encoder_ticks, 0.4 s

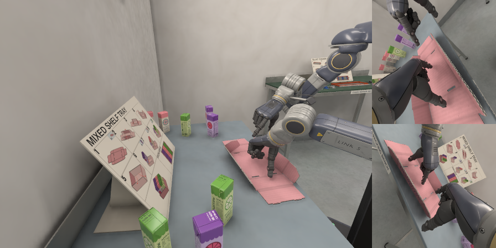R joints 48 39 -78 121 21 -83 14, 456 -98 961, 21 -11 -97, 84 53 11, 68, tips 15 -10 124, 15 104 124, 6 44 75, -10 40 66, -21 39 60. L joints 33 53 -70 85 68 -70 -48, 520 51 903, 19 5 -98, -12 99 2, 70, tips 16 10 123, 16 -108 123, 6 -43 74, -10 -40 67, -21 -39 60. Torso joints 602. Base. Camera 774 585 1293, 1 -93 -37, -100 2 -7
2590,2491,1161,3426,2286,1109,2202,68,15,-10,124,15,104,124,6,44,75,-10,40,66,-21,39,60,2425,2647,1255,3011,2816,1254,1500,70,16,10,123,16,-108,123,6,-43,74,-10,-40,67,-21,-39,60,602,0,0,2048

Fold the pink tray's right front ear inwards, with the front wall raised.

2632,2639,1176,3436,2513,1016,1969,72,15,-12,123,16,106,124,6,44,75,-10,40,66,-21,39,59,2458,2598,1221,3044,2756,1294,1498,72,15,13,123,15,-105,123,6,-44,74,-10,-40,67,-21,-39,60,602,0,0,2048
